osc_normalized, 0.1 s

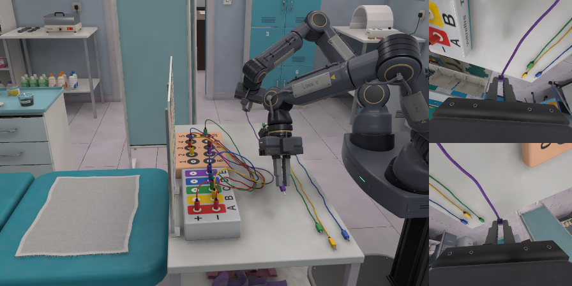R 507 -352 130, 1 -55 -83, 95 -27 18, 11. L 505 249 138, 0 53 -85, -97 -20 -12, 11. Base. Camera 765 1123 672, -8 -90 -43, -100 8 1

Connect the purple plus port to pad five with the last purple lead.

[0.115, 0.029, 0.059, 0.121, -0.081, -0.080, 1.00, 0.113, -0.084, 0.065, -0.120, -0.061, 0.059, 1.00, 0.000, 0.000, 0.000]
